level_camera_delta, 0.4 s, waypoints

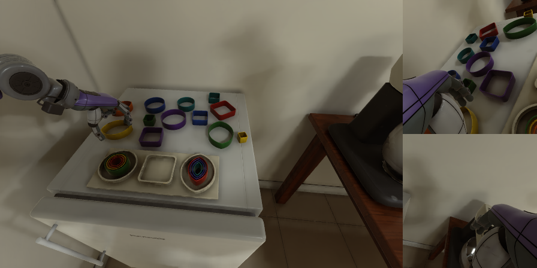R 340 -25 159, 0 100 0, 44 0 90, 96, tips 15 -12 123, 21 106 124, 4 106 125, -13 107 122. L -257 337 364, 0 100 0, -60 -1 -80, 69, tips 15 -5 124, 24 -89 126, 7 -89 126, -10 -40 66. Base. Head 26 45. Camera 401, 0 70 71, 100 0 0

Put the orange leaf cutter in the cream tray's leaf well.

R500500500 L477499574501433500501t500501500i500500500m500500500r500500500 B500500500 E501500
